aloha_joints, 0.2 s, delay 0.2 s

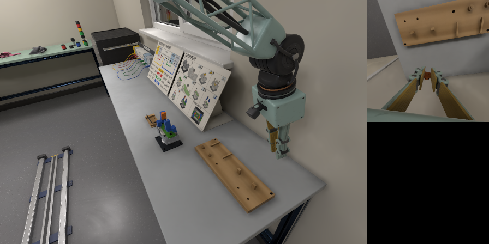R joints 4 68 55 -4 42 -165, 1146 -96 97, 24 -7 -97, 28 96 0, 21. Torso joints 167. Base. Camera 695 -369 557, 32 75 -58, 89 -44 -8
[0.070, 1.188, 0.967, -0.076, 0.738, -2.874, 0.12, 0.167, 0.000, 0.000, 0.000]

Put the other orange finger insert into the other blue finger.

[0.065, 1.101, 0.962, -0.074, 0.839, -2.857, 0.07, 0.167, 0.000, 0.000, 0.000]
